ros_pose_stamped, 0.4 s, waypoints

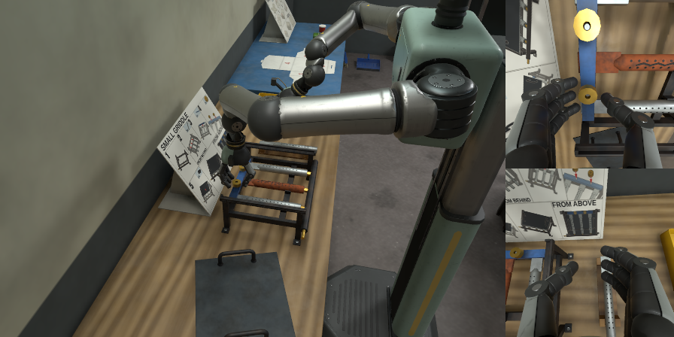R 514 -251 194, 63 2 -77, 4 -100 1, 34, tips 0 -27 145, 23 25 147, 0 25 147, -23 25 147. L 565 48 113, 0 0 -100, -100 7 0, 38, tips 0 26 145, 23 -27 146, 0 -29 147, -23 -22 146. Base. Camera 286 985 933, 18 -76 -62, -97 -23 -1
right_pose: {position: {x: 0.5144, y: -0.2510, z: 0.1939}, orientation: {x: -0.941, y: -0.021, z: -0.336, w: 0.002}}
right_gripper: {position: 0.0340}
right_thumb: {thumb_x: 0.0000, thumb_y: -0.0268, thumb_z: 0.1449}
right_index: {index_x: 0.0230, index_y: 0.0251, index_z: 0.1466}
right_middle: {middle_x: 0.0000, middle_y: 0.0249, middle_z: 0.1466}
right_ring: {ring_x: -0.0230, ring_y: 0.0246, ring_z: 0.1465}
left_pose: {position: {x: 0.5648, y: 0.0477, z: 0.1128}, orientation: {x: 0.682, y: -0.732, z: -0.001, w: 0.002}}
left_gripper: {position: 0.0376}
left_thumb: {thumb_x: 0.0000, thumb_y: 0.0263, thumb_z: 0.1447}
left_index: {index_x: 0.0230, index_y: -0.0267, index_z: 0.1463}
left_middle: {middle_x: 0.0000, middle_y: -0.0290, middle_z: 0.1466}
left_ring: {ring_x: -0.0230, ring_y: -0.0218, ring_z: 0.1458}
base: {forward: 0.0000, left: 0.0000, turn_left: 0.000}

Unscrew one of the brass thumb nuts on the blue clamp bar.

right_pose: {position: {x: 0.5145, y: -0.2512, z: 0.1939}, orientation: {x: -0.941, y: -0.021, z: -0.337, w: 0.002}}
right_gripper: {position: 0.0345}
right_thumb: {thumb_x: 0.0000, thumb_y: -0.0271, thumb_z: 0.1447}
right_index: {index_x: 0.0230, index_y: 0.0250, index_z: 0.1466}
right_middle: {middle_x: 0.0000, middle_y: 0.0247, middle_z: 0.1465}
right_ring: {ring_x: -0.0230, ring_y: 0.0242, ring_z: 0.1467}
left_pose: {position: {x: 0.5658, y: 0.0457, z: 0.1124}, orientation: {x: 0.511, y: -0.859, z: -0.003, w: 0.001}}
left_gripper: {position: 0.0332}
left_thumb: {thumb_x: 0.0000, thumb_y: 0.0264, thumb_z: 0.1447}
left_index: {index_x: 0.0230, index_y: -0.0242, index_z: 0.1462}
left_middle: {middle_x: 0.0000, middle_y: -0.0250, middle_z: 0.1466}
left_ring: {ring_x: -0.0230, ring_y: -0.0244, ring_z: 0.1466}
base: {forward: -0.0002, left: 0.0001, turn_left: 0.000}
